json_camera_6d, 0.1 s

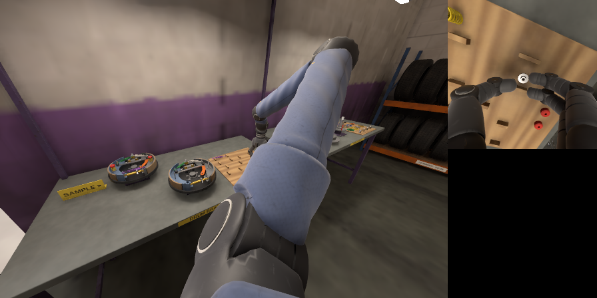R 238 81 1049, 1 89 46, 74 30 -60, 19, tips 0 -22 158, 15 20 160, -15 20 160. Base. Head -76 27. Camera 576, 0 -89 -46
{"arm": {"position": [0.238, 0.081, 1.049], "rotation": [0.669, -0.343, 0.659, 0.743, 0.303, -0.597], "gripper": 0.019, "thumb": [0.000, -0.022, 0.158], "index": [0.015, 0.020, 0.160], "middle": [-0.015, 0.020, 0.160]}, "base": [0.000, 0.000, 0.000], "head": [-1.324, 0.468]}

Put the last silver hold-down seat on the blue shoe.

{"arm": {"position": [0.238, 0.093, 1.057], "rotation": [0.670, -0.345, 0.658, 0.743, 0.303, -0.597], "gripper": 0.020, "thumb": [0.000, -0.022, 0.158], "index": [0.015, 0.021, 0.160], "middle": [-0.015, 0.020, 0.160]}, "base": [0.000, 0.000, 0.000], "head": [-1.324, 0.468]}
